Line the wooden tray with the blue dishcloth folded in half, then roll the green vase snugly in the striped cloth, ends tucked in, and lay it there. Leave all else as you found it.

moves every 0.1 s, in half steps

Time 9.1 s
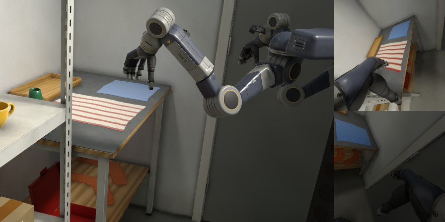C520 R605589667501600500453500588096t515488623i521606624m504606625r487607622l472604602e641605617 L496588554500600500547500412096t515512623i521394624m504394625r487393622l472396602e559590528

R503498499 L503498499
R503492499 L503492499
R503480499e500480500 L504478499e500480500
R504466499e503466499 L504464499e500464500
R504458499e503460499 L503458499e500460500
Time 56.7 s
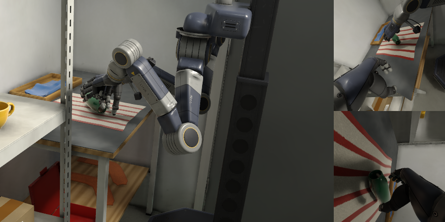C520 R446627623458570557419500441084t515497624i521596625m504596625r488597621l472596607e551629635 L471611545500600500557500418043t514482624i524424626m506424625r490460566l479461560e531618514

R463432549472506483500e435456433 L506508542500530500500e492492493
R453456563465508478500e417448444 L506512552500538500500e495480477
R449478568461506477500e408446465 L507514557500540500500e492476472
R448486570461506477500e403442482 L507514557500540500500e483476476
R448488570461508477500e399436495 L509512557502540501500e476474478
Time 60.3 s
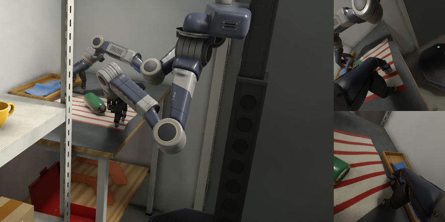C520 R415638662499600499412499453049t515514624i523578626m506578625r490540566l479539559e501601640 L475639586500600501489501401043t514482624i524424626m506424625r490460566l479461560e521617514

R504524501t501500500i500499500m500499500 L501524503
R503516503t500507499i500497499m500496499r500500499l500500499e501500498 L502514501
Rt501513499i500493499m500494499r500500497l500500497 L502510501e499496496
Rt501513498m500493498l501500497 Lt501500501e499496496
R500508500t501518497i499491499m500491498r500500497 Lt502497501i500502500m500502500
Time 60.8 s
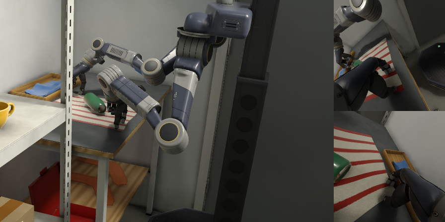C520 R415640662499600499412499453030t516526623i523570625m506571624r490540563l479539557e502601639 L475640586499600501489501401044t514483624i523424625m506424625r490460566l479461560e523617514

Rt501517496i499491498m500491498r500500497l501501498 Lt502488499i500506499m500506499r500500498l500499498
Rt500510498i500493499l500500498 Lt503479496i499510498m500510497r500500497l501500497
Rt500501500m500497500r500500497l500500498 Lt503476494i499511498m500510497r500500497l501499497
Rt499495502i500500501m500500501r500500497l500500498 Lt502482496i499509499m500508498r500500497l501499497
Rt499493503m500501502l500501498 Lt500497500i500505500m500503500r500500497
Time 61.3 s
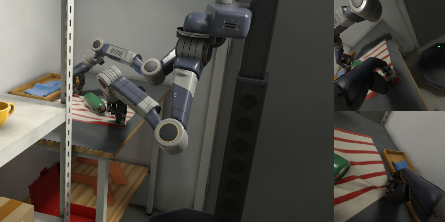C520 R415641662499600499412498453012t516536621i523563624m506563623r490540559l479540553e502601639 L475641587500600502489502401008t517459619i522436623m506437622r490460562l479460556e523617514

Ri500501501l500500499 Lt500498500i500505500m500504500r500500497l500500498
Rt499493502i501503501m500502501r500500502l500500502 Lt499501501m500502501r500500497l500500498
Rt500497502m500501501r500500507l500499507 Lt500493498i500506499m500505499l500500498
Rt500505499i500499500m500497499r500501505l500499504 Lt500492498i500506500m500505499r500499497l500499498
Rt501513496i499494499m500493498r500502500l501500500 Lt500495499i500504500l500499498
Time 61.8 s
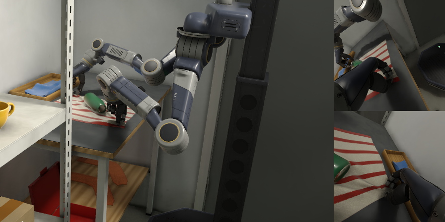C520 R415640662499600499412499453012t516536622i523564624m506563624r490540564l478539558e502601639 L475641587500600502489502401000t516456620i523442623m506442622r490459558l479459552e523617514

Rt501513496i499493499m500493498r500500497 Lt500500501i500502501m500502501
Rt501507498i500496499r500500497l501501498 Lt500502501i500501500m500500501r499499499l500499499
Rt500499501m500500501r500500497l500500498 Lt500504502i500500501m500499501
R504502501t500504499i500497499m500496499l500500498 L501504498t500497500i500503500m500503500
R504498501t501509497i499495499m499494498r500500497l500500498 L501500498t501489496i500506499m500506498r500499500
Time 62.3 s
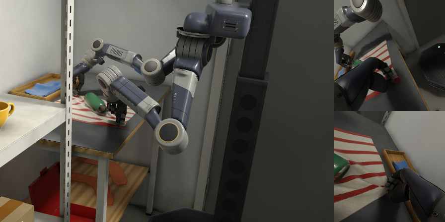C520 R415641662499600499412499453000t516544620i523558623m506557623r491541559l479540554e502601639 L475640587500600502489502401000t516458622i523443624m506443623r490458557l478458551e523617514

R502494501t501510496i499494499l500501498 L501496496t501487495i499507498m499507497
R502490501t501510496m499494498r499501498l500501498 L503492499t502487494i499508497m499507497
R502490501t501510496i499493498m500494498 L502492501t502487495r500499499
Rt501511496m500494498r500501499l500501499
R504486499i499493498m500494498r500501499l500501499 L501488503i499508498m500506498
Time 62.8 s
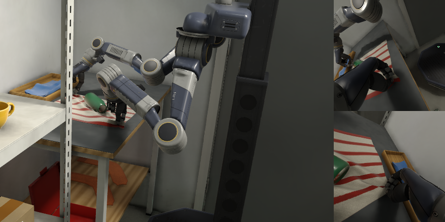C520 R415639662499600499412499453000t516545621i523557624m506556623r490542557l478541552e502601639 L475639586500600501489501401000t516456621i523444624m506445623r490457556l478458551e522617514

R506470494498502499500t501512495m500493497 L498470508500498500500m500507497
R510458488494504498500t501512495i499492498r500501499 L494458513504494501500t502487494i498509497
R514456483489508494500t501513495i499492497 L492458518508488501500t502486494i498509497m500508497
R516458482488512492500m499493497 L489460522511484499500
R516460482486512491500i499492497m499492497 L487460521511484499500t502485494
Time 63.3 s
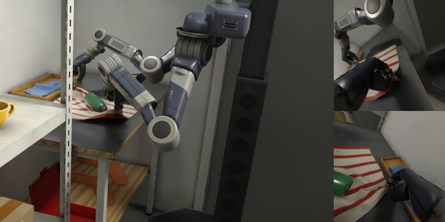C520 R418628657503600491408499460000t517546621i523557624m506555624r490543556l478542551e501598636 L472628591500600507499507400000t516457622i523445625m506446624r490457556l478458551e517616514

R513472485487510494500t501513494 L491470516508488501500i498509496
R506488494 L497486510m499508496
Rt501514494i499491497 L501498504502498501500t502484493i498510496
L502500501
Rm500492496
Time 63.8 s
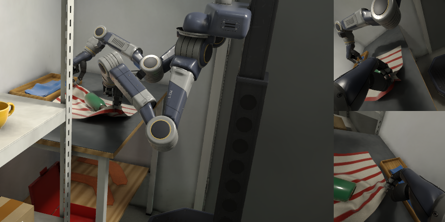C520 R419625656505599487407500463000t517545622i524556625m506554624r490543556l478542551e501597635 L471625592499599511503511401000t516457622i524445625m506446624r490457556l478458551e516616515

hold
hold
R521484488490504497500 L484486516508492501500
R538468472483510495500 L467472531518482502500
R545462464479512493500e513492464 L461466536522478503500
R546466462479512493500e514490462 L461468538522478505500
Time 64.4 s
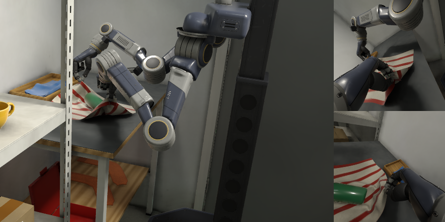C520 R427619649507596474405499470000t517545622i524556625m506554624r490543556l478542551e503596630 L463620599496597523516524404000t516457622i524445625m506446624r490457556l478458551e514618518

R544474460479510493500 L461476542522478505500
R544484455480506491500 L462486547522478505500
R540498452481502494500 L463498551521480507500
R536512453485500495500 L467510550519484506500e512522533
R532522458489500496500t501515493 L475520545513490506500e509516526
